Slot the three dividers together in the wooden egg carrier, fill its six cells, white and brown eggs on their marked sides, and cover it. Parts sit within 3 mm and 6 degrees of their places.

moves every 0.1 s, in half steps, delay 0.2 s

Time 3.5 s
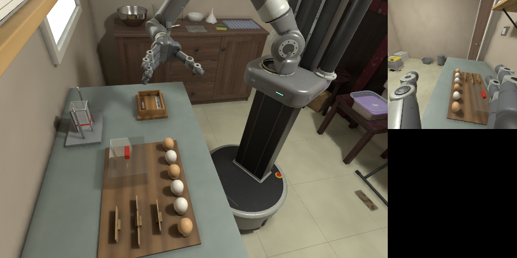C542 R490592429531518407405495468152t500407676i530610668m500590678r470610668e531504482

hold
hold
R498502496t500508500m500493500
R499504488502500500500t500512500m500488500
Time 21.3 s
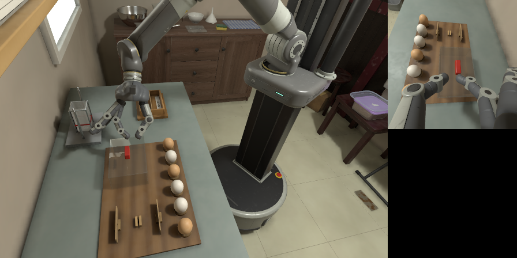C542 R457633388505576435402492483015t500480675i530621661m500518678r470621660e528516438

R496498393
R496500393
R498504392
R498508394
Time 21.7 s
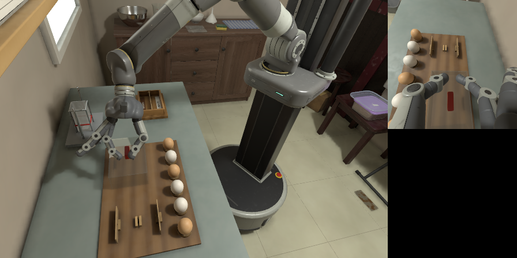C542 R456632364506576436402493482015t500480675i530621661m500518678r470621660e529522427

R498516400
R497526409
R497532434
R499534462
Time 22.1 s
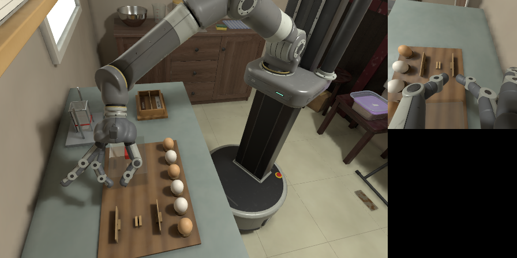C542 R455635341506576436402493482015t500480675i530621661m500518678r470621660e529533417

R499530484
R498522496
R498512500
R500508502500502500500
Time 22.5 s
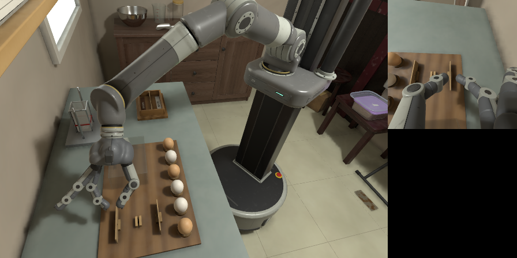C542 R455642333505576436402492483015t500480675i530621661m500518678r470621660e528539415

hold
R500502500
hold
hold
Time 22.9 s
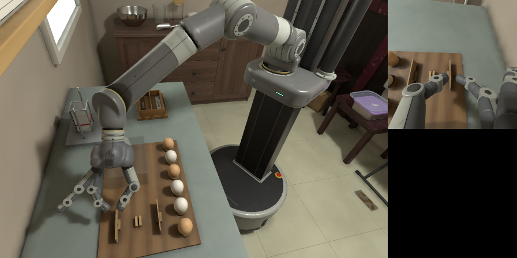C542 R455643333505576435402492483015t500480675i530621661m500518678r470621660e528539415

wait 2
R500508500
R500516500
R500532502e497520492
R500542502
R502542500
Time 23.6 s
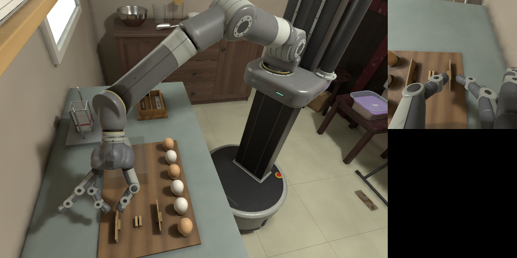C542 R455646333505576435402492483015t500480675i530621661m500518678r470621660e527542414

R500532500
R500520500
R500514500t500503500i500504496m500497500r500504496
R500508500t500504500m500496500
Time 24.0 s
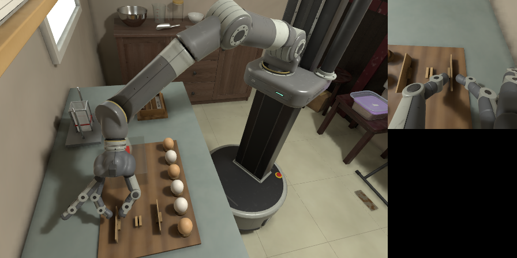C542 R455654333505576435402492483015t500480675i530621661m500518678r470621660e526546413

R500504500
Rt500504500m500496500r500504496
Rt500504500m500496500
Rm500496500
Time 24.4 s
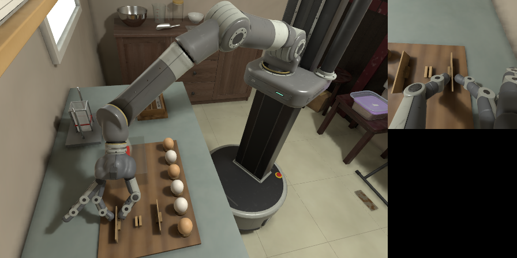C542 R455656333505576435402492483008t500483675i530620661m500515678r470620661e525547413

Rt500504500m500496500
Rt500504500m500496500
Rm500495500
R500496502t500501499i500504496m500496498r500504496
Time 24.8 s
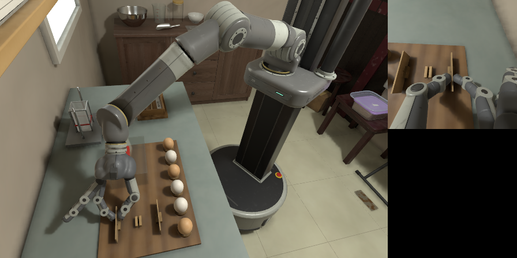C542 R455656333505576435402492483001t500486675i530620661m500511678r470620661e525547413

R500492500t500503498i500501499m500492496r500502499
R500480500t500506497i500497503m500489494r500497502
R500470500i500494505r500494505
R500466500t500507497i500493505m500490496r500492506
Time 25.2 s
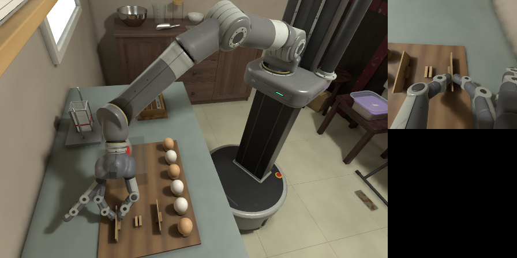C542 R455654333505576435402492483000t500487675i530619662m500509678r470620661e526546413

R500468500i500493505r500492506
R500474500i500495504r500493505
R502484500i500494504
R502490500
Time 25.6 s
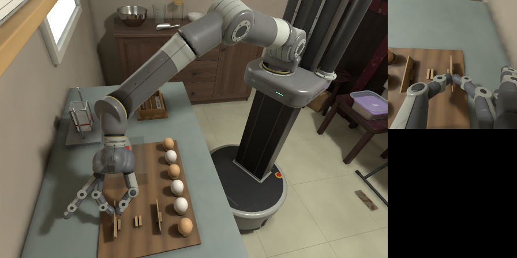C542 R455647333504576435402492484000t500487675i530611668m500509677r470609670e527541414

R500494500i500498501r500501499
R500496500
hold
hold
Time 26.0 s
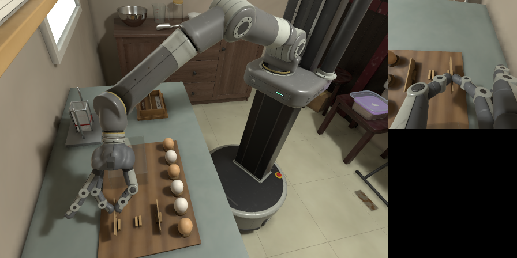C542 R455645333505576435402492484000t500487675i530603674m500509677r470605672e528540414

hold
R500492500
R500482502
R501466512500502500500
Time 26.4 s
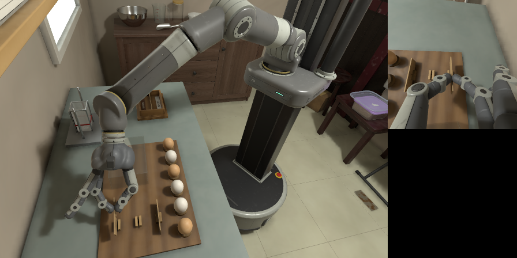C542 R455645333505576435402492483000t500487675i530603674m500509677r470603674e528540414

R502454524498506500500
R502446546498512500500
R505448571496518498500
R505458589496522498500e527424540
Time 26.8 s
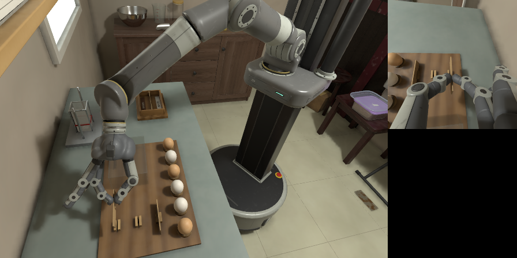C542 R456635339501576435401492489000t500487675i530603674m500509677r470603674e531530418

R504470599496524500500e527430542
R506480601496524500500e523438546
R506488603496526498500e519448546
R506492603496526498500
